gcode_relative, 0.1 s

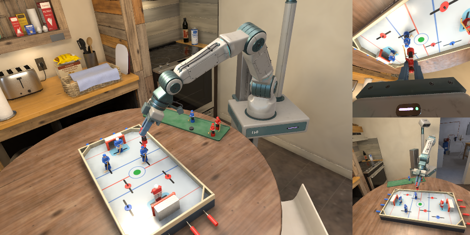R 375 -605 1156, 7 -57 -82, 99 12 0, 13. Base. Camera 1148 -494 1677, -85 3 -52, 8 99 -8

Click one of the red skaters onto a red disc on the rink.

G91 G1 X23.0 Y-13.1 Z2.2 A0.0 B-0.1 C4.0 S0.0
